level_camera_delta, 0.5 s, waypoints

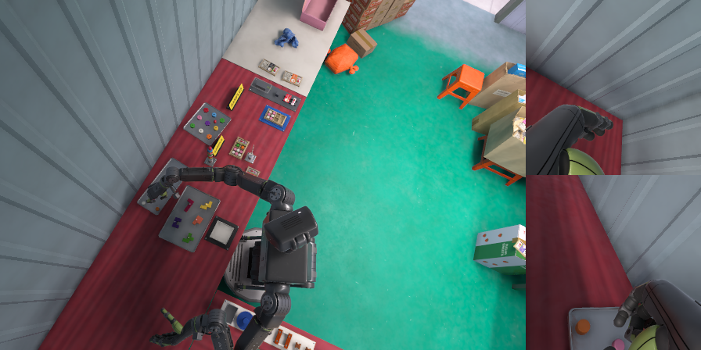R -318 1699 435, 0 99 -13, -91 -6 -42, 12, tips 17 28 106, 17 66 108, 6 44 74, -10 40 66, -21 39 59. L -200 1337 -133, -90 18 39, 29 -42 86, 96, tips 15 12 123, 21 -106 124, 4 -106 125, -13 -107 122, -28 -104 102. Base. Camera 1761, 13 93 33, 99 -14 0

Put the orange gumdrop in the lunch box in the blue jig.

R487539471502494501501t500500500i500500500m500500500l500500500 L500500500500500500500
